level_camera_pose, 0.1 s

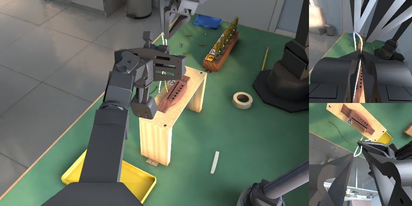R 24 344 577, -28 96 -7, 17 -2 -98, 28. L 28 393 571, 43 29 86, 90 -15 -40, 0. Camera 672, 0 70 71, 100 0 0
R506586394472596493517498402028 L507598393543529586590485460000

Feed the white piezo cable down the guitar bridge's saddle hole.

R507587395465593491518497402028 L507598393542529586591485460000
